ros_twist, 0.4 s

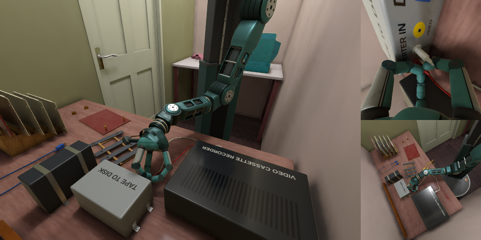R 398 -492 41, 71 -27 -65, -27 75 -61, 4, tips 0 -3 130, 12 7 137, -12 7 138. Base. Camera 716 -497 438, -82 25 -52, 29 96 1

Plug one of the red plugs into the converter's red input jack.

twist: {linear: {x: -0.005, y: 0.008, z: -0.001}, angular: {x: -0.04, y: -0.05, z: -0.01}}
gripper: {position: 0.017}
thumb: {thumb_x: 0.000, thumb_y: -0.038, thumb_z: 0.015}
index: {index_x: 0.043, index_y: 0.025, index_z: 0.026}
middle: {middle_x: -0.043, middle_y: 0.026, middle_z: 0.027}
cmd_vel: {linear: {x: 0.000, y: 0.000}, angular: {z: 0.000}}
